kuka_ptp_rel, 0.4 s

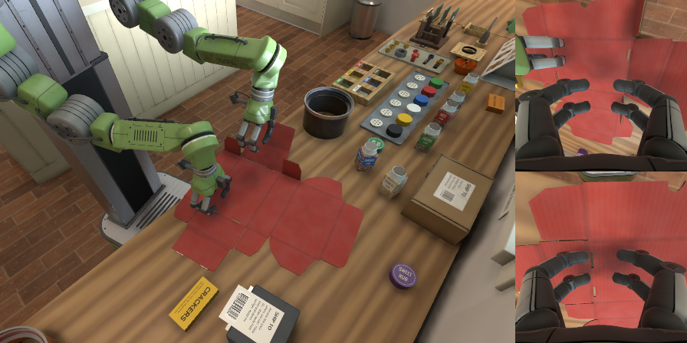R joints -13 -9 45 61 42 -120 -34, 482 -95 24, 0 3 -100, 3 100 3, 36, tips 18 -23 131, 18 28 134, -18 24 131, -18 -24 131. L joints -8 -6 73 33 57 -122 -39, 532 70 127, -1 -25 -97, 3 97 -25, 30, tips 18 23 131, 18 -23 130, -18 -23 131, -18 23 131. Torso joints 736. Base. Camera 813 -455 727, -29 57 -77, 89 46 0

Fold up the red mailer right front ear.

R: PTP_REL {A1 10.60, A2 -14.21, A3 4.21, A4 11.59, A5 3.82, A6 -2.52, A7 -8.82}
R: GRIP(30.5)
R: SET_thumb({thumb_x 0.1, thumb_y -0.2, thumb_z -1.1})
R: SET_index({index_x 0.0, index_y -1.0, index_z -0.6})
L: PTP_REL {A1 -10.27, A2 7.25, A3 -10.55, A4 -3.05, A5 -16.52, A6 6.85, A7 4.42}
L: GRIP(29.7)
